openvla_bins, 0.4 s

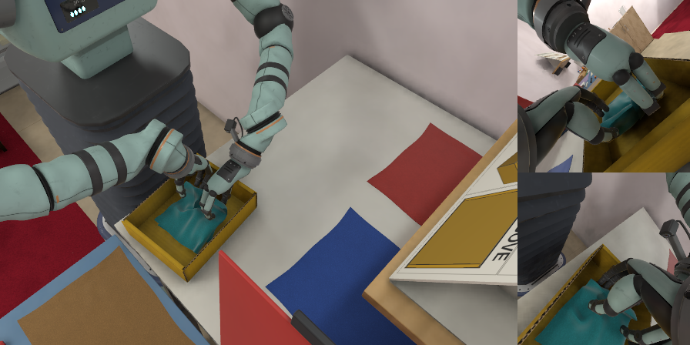R -144 34 876, -17 72 68, 66 -43 62, 31, tips 12 18 104, 18 61 105, 3 62 105. L -87 70 848, -16 73 67, 61 -47 64, 32, tips 12 -17 104, 18 -62 105, 3 -61 105. Base. Camera 780, -1 -58 -81

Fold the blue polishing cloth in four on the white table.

129 112 112 136 134 124 105 128 128 128 128 128 128 128 128 128 131 115 111 136 133 124 108 128 128 128 128 128 128 128 128 128 128 128 128
